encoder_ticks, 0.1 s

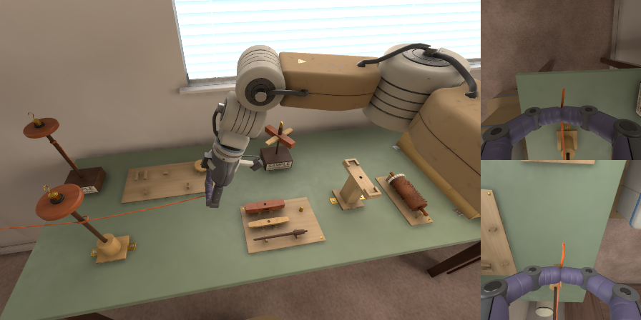R joints 93 8 -92 85 -69 6 -9, 406 -2 220, 1 35 -94, -100 5 1, 0, tips 0 -6 130, 0 5 131. L joints 109 48 -128 54 -78 24 -88, 431 541 218, -1 0 -100, 100 -4 -1, 0, tips 0 6 130, 0 -5 131. Torso joints 526. Base. Head -12 46. Camera 100 -14 656, 68 -15 -72, -21 -98 0
3111,2142,1005,3012,1264,2119,1943,0,0,-6,130,0,5,131,3292,2592,587,2660,1166,2322,1045,0,0,6,130,0,-5,131,526,0,0,2048,1911,2572

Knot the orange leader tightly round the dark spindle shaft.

3105,2150,1002,3019,1268,2114,1940,0,0,7,121,0,-15,116,3286,2593,585,2653,1173,2323,1041,0,0,-7,121,0,16,115,526,0,0,2048,1912,2571
